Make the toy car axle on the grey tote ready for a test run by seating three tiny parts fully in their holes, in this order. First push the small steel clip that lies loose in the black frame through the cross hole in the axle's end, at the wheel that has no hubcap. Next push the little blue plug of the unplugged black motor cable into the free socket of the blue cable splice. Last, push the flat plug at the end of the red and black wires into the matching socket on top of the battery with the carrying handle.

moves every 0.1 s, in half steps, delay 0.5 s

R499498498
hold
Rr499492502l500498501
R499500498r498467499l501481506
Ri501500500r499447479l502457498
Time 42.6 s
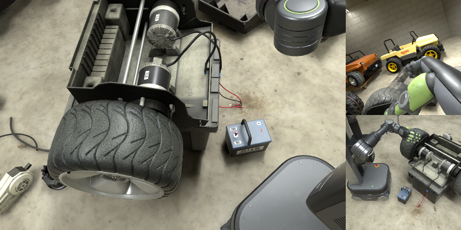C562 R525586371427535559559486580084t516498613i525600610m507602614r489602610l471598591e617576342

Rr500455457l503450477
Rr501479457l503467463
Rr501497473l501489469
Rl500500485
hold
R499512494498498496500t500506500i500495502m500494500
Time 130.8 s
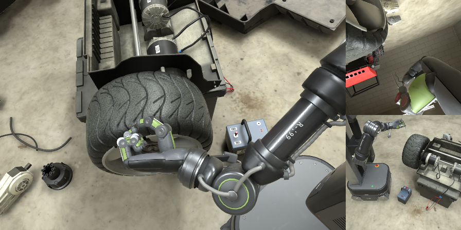C562 R477613302452477585416539463002t518536598i522559596m507550565r488547559l474545554e574574312

R500554500e497546499
R500548500e500546500
R500542500e501544502
R500544500e500544500
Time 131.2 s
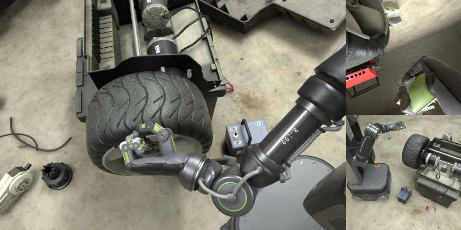C562 R477620302452477585416539463002t518536598i522559596m507550565r488547559l474545554e574582312

R500540500e501542502
R502542499e500544500
R502542499e503544501
R500546500e502546499
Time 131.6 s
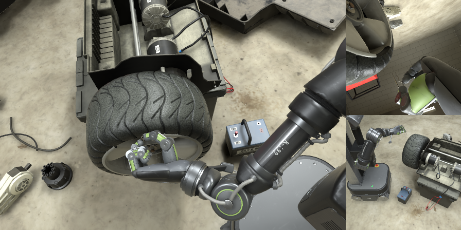C562 R477630302452477585416539463002t518536598i522559596m507550565r488547559l474545554e574591312

R500546500i501497498m500500501e500546500
R500544500e500546500
R500544500e501544502
R500544500e500544500
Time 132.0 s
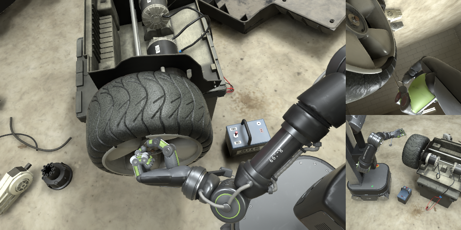C562 R477638302452477585416539463002t518536598i522559596m507550565r488547559l474545554e574598312

R500542500e501542502
R500540500e501542502
R500542500e500544500
R500544500e500544500
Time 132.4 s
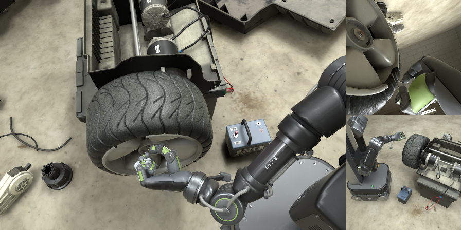C562 R477648302452477585416539463002t518536598i522559595m507550566r488547559l474545554e574609312

R500544500e502544499
R500544500e502544499
R500544500e503546501
R500538500e504546503
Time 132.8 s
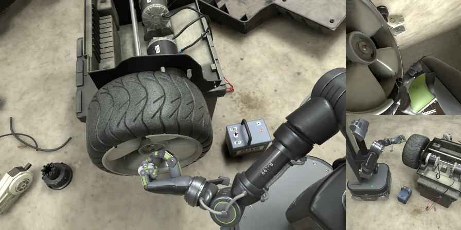C562 R477657302452477585416539463002t518536598i523559595m507550566r488547559l474545554e574618312

R500530500e504540504
R500518500e504526503
hold
hold
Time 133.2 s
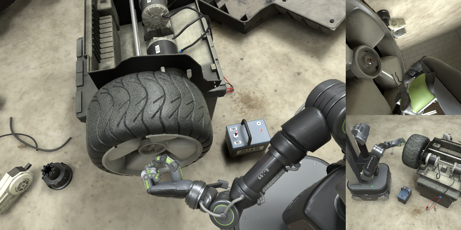C562 R477666302452477585416539463002t518536598i523559595m507550566r488547559l474545554e574627312

hold
Re496506509
Re487516527
Re482526540
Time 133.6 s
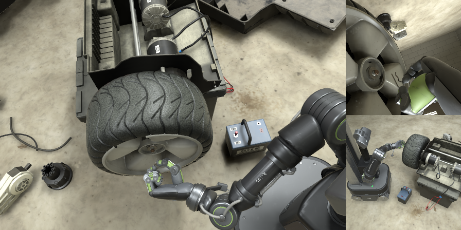C562 R477671302452477585416539463002t518536598i523559595m507550566r488547559l474545554e574632313

Re480532544
R500502500e480536541
R497502508501504502500e481528525
R490502516501512502500e482518505
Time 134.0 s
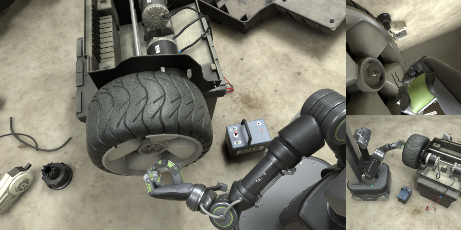C562 R477671302452477585416539463002t518536598i523559595m507550566r488547559l474545554e573634315

R487502522501516502500
R488504524501518502500
R488504524499516503500
R488502522499516503500
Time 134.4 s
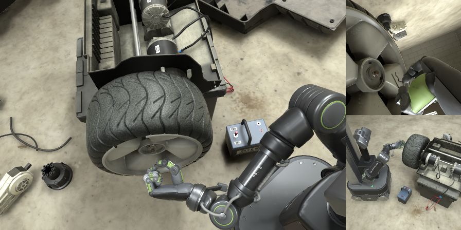C562 R477671302452477585416539463002t518536598i523559595m507550566r488547559l474545554e570640322

R494502514
R498500505
R500500500
hold
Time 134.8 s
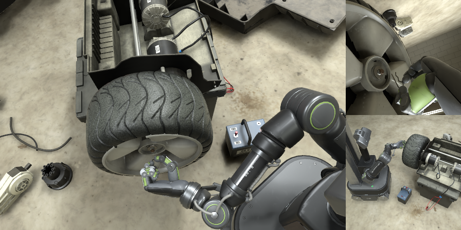C562 R475672307462476589412538472002t518536598i523559595m507550566r488547559l474545554e566642320

hold
hold
hold
Re491518513
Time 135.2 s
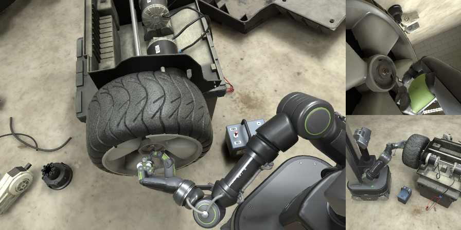C562 R474672309467476591410537477002t518536598i523559595m507550566r488547559l474545554e565643319

Re484536530
Re477554543
Re479558542
Re476568541
Re477572539
R500498500e480564523
R497500504501506502500e483544506
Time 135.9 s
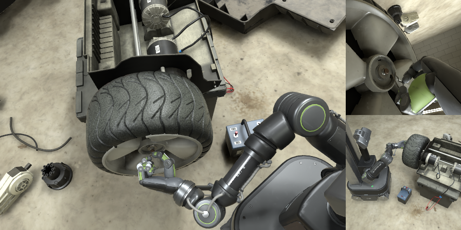C562 R474672309467477592410538477002t518536598i523559595m507550566r488547559l474545554e563647323

R495500507502514504500e486516485
R495500507502518504500e486498471
R495502507502520504500e488490468
R496500509502520504500e488492468
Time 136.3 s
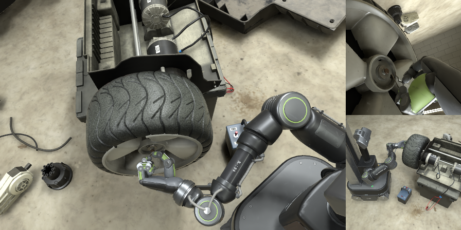C562 R473672309467477591410537477002t518536598i523559595m507550566r488547559l474545554e560657329

R496500509502518504500e491490469
R496500506501512502500
hold
R500498500
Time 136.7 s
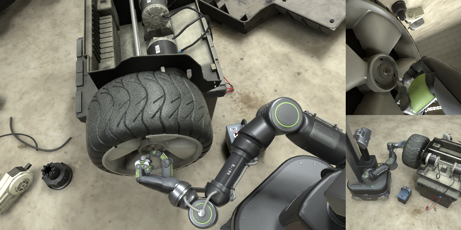C562 R473672311476476594408536486002t518536598i523559595m507550566r488547559l474545554e557662328

hold
hold
R501500502
R499500503e504492498
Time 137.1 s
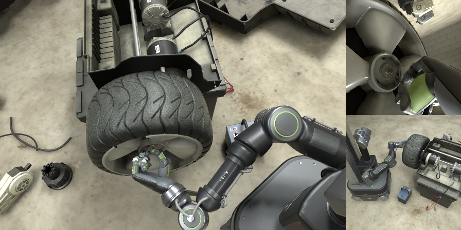C562 R472672312487474596406534496002t518536598i523559595m507550566r488547559l474545554e555660322

R498500505e503490496
hold
R500498504
hold
R499498503
hold
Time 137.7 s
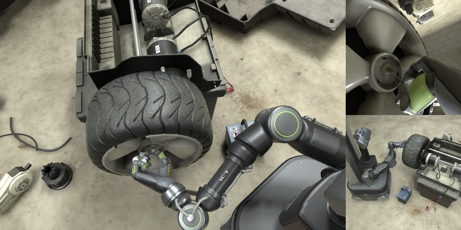C562 R472672313487474596406534496002t518536598i523559595m507550566r488547559l474545554e556659322

hold
hold
R502502499
R502504499
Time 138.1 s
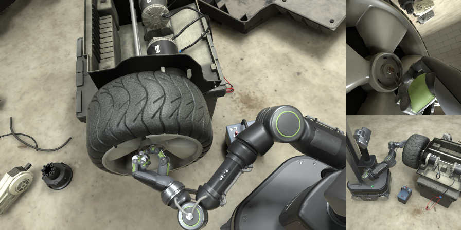C562 R472672314487474596406534496002t518536598i523559595m507550566r488547559l474545554e556659322

R500504500
hold
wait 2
R500498500t502505497m500500499
R500496500r500500499l500500499
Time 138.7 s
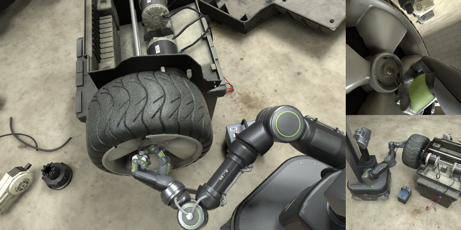C562 R472672314486474596406534496002t518536598i523559595m507550566r488547559l474545554e556659322

Rt502506497i500497499m500500498
Rm500500498r500500498
Rt502505497l500500499
Rt501504498i500498500
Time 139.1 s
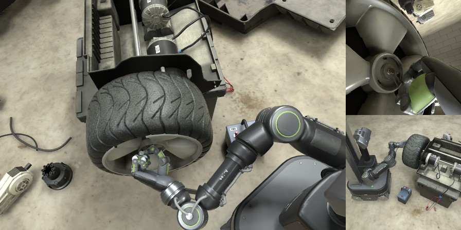C562 R472673314487474596406534496002t518536598i523559595m507550566r488547559l474545554e556659322

Rm500500501r500500501l500500501
hold
R498498501m500500502
hold
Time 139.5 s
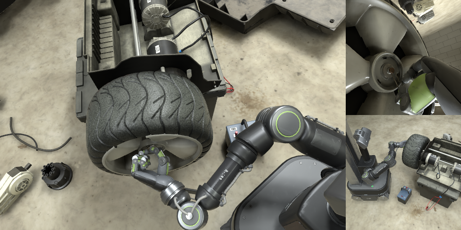C562 R472672314487475596406534496002t518536598i522558595m507550564r488547557l474545553e556659322

hold
R500500500
hold
hold
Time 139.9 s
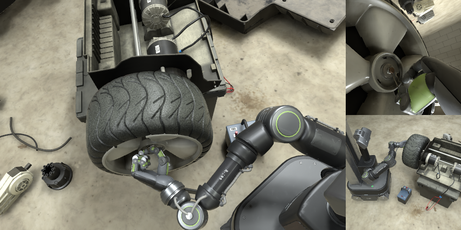C562 R472672314487474596406534496002t519536598i522559596m507550564r488547558l474545553e556659322

R500502500
hold
R500502500
hold
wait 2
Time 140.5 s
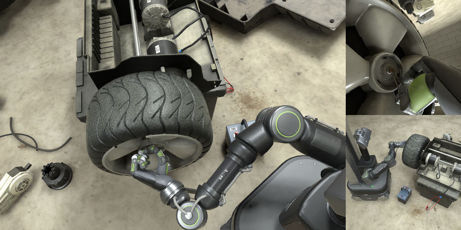C562 R471672314487474596406534496002t519536598i522559596m507550565r488547558l474545554e556659322

R500502500
R500504500
hold
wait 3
R500500500496500500500
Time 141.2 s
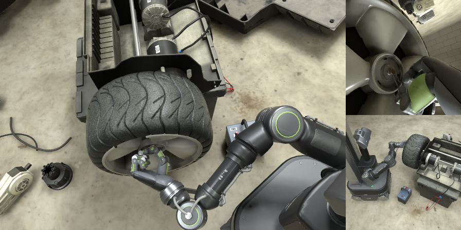C562 R471673314487474596406534496002t519536598i522559596m507550565r488547558l474545554e556659322

R501502502493500499500
R501504502493500499500
R501504502495500498500e502494499
R501502502495500498500e505486497
R501502502495500498500
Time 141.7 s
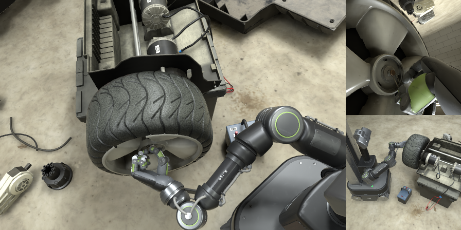C562 R471673314486475596406534496002t518536598i522559596m507550565r488547558l474545554e556659322

R500500500
hold
hold
R500500500
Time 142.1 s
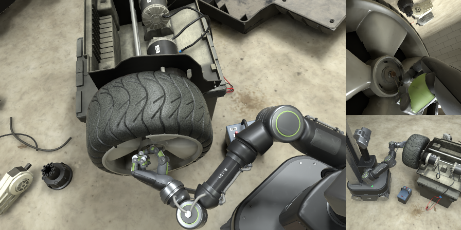C562 R471674314486480597407535494002t518536598i522559596m507550565r488547558l474545554e556658322

R500502500498500501500e503492496
R500502500496500500500e503490496
R500502500496500500500
R501502502496500500500
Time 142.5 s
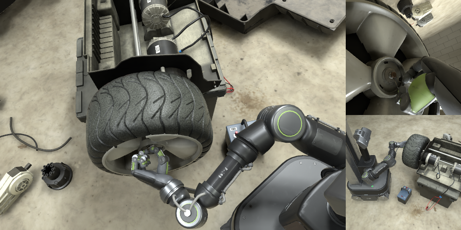C562 R471675314486481597407536494002t518536598i522559596m507550565r488547558l474545554e556658322

R501504502496500500500
Re503492496
hold
R500498500
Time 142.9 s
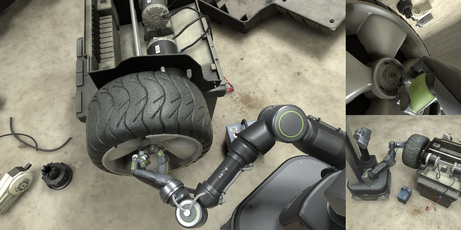C562 R471675315486483598407535493002t518536599i522558596m507550565r488547558l474545554e557656321

hold
hold
hold
R500500500
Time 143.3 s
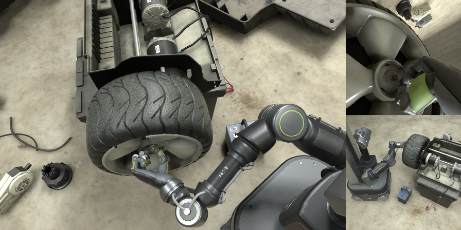C562 R471676315486485598407535492002t519536599i522558596m507550565r488547558l474545554e557655321

Re497508504
R500502500
R500502500
R500502500
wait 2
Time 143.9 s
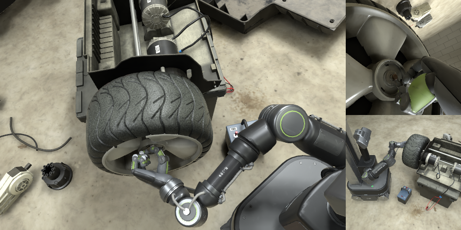C562 R471676315486485598407535492002t519536599i522558596m507550565r488547558l474545554e557656321

R502500499
hold
hold
R500500500499500498500
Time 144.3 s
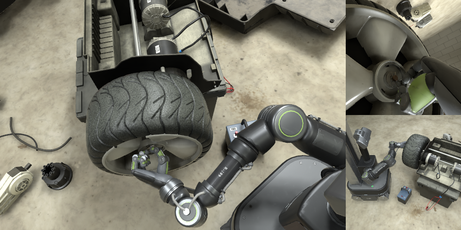C562 R471676315486485598407535492002t519536599i522558596m507550565r488547558l474545554e557657321

R500500500497500499500
hold
hold
R500500500497500499500
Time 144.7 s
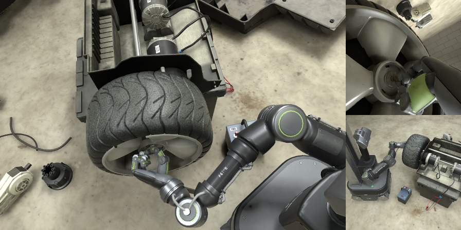C562 R471677315486485598407535492002t519536599i522558596m507550565r488547558l474545554e557657322

R501502502
hold
hold
hold
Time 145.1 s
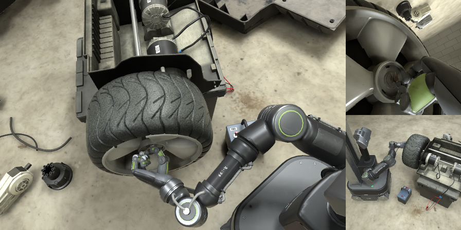C562 R471677315486486598407536492002t519536599i522558596m507550565r488547558l474545554e557657322

R500500500498500501500
R500502500497500499500
hold
hold
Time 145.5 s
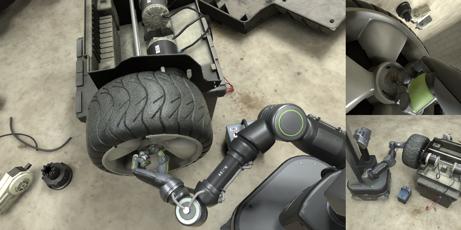C562 R471677315486488598407536491002t519536599i522558596m507550565r488547558l474545554e557657322

hold
Re497514508
Re492534515
Re489548519
Re488552517
Re489554514
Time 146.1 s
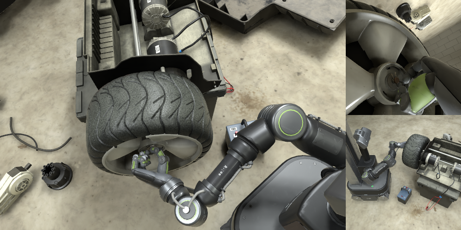C562 R471678315486489598407536491002t519536599i522558596m507550565r488547558l474545554e557657322

Re492550511
R502498499500502500500
R502498499500504500500
R500498500500506500500e496492488
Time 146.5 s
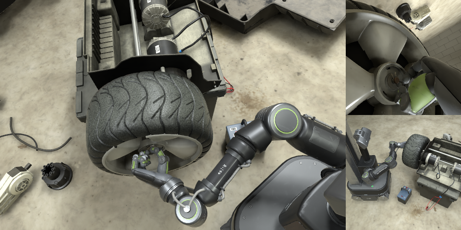C562 R471678315486489598407536491002t519536599i522558596m507550565r488547558l474545554e555665325

R500498500500506500500e498484487
R500496500501506502500e498484487
R500496500500506500500e498486487
R499498498500506500500t500503498i501497498r500499501e496498488
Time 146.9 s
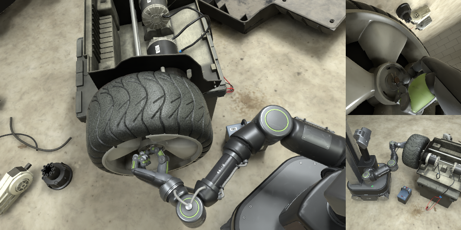C562 R471677315487489599407536491002t519536599i522559596m507550565r488547558l474545554e554671326

R500498500500506500500e495506489
hold
hold
hold
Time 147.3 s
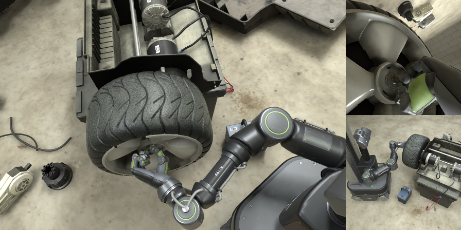C562 R471677315491489599407536495002t519536599i522559596m507550565r488547558l474545554e553668323

hold
R500500500
hold
hold
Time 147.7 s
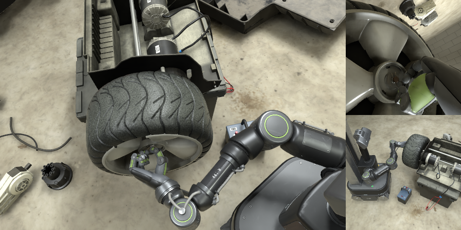C562 R471677315494489599407536498002t518536599i523558595m507550565r488546559l474545554e553669322

R500502500
hold
R502502499
hold
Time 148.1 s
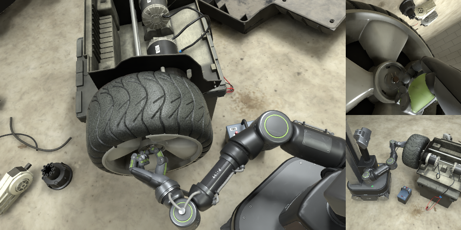C562 R471677315494489599407536498002t518536599i523558595m507550565r488546559l474545554e552669322

R500502500
R500502500
R500504500
R500500500t502505497i500499500
